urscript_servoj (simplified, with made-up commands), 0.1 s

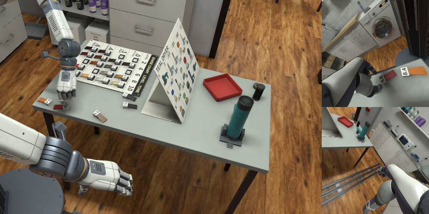R joints -4 141 -35 125 -22 1 152, 418 -451 1087, 0 0 -100, 100 0 0, 96, tips 15 -12 123, 21 106 124, 4 106 125, -13 107 122, -28 104 102. L joints 78 54 -119 118 98 -34 -59, 326 135 854, 0 0 -100, 29 96 0, 20, tips 14 -22 125, 15 -71 126, 6 -43 74, -10 -40 66, -22 -39 59. Torso joints 770. Base. Camera 388 -856 1827, 25 64 -72, 96 -27 9
right: servoj([-0.0773, 2.4636, -0.6081, 2.1752, -0.3850, 0.0212, 2.6498])
right: rq_move(0)
right: set_thumb([0.015, -0.012, 0.123])
right: set_index([0.021, 0.106, 0.124])
right: set_middle([0.004, 0.106, 0.125])
right: set_ring([-0.013, 0.107, 0.122])
right: set_little([-0.028, 0.104, 0.102])
left: servoj([1.3544, 0.9362, -2.0779, 2.0622, 1.7179, -0.5913, -1.0264])
left: rq_move(202)
left: set_thumb([0.014, -0.022, 0.125])
left: set_index([0.015, -0.071, 0.126])
left: set_middle([0.006, -0.043, 0.074])
left: set_ring([-0.010, -0.040, 0.066])
left: set_little([-0.022, -0.039, 0.059])
set_torso([0.770])
set_base([0.000, 0.000, 0.0000])

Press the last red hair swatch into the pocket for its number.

left: servoj([1.3007, 0.9060, -2.0857, 2.0222, 1.6875, -0.5531, -1.0315])
left: set_thumb([0.015, -0.023, 0.124])
left: set_index([0.015, -0.070, 0.125])
left: set_little([-0.021, -0.039, 0.058])
set_base([0.000, 0.000, -0.0002])
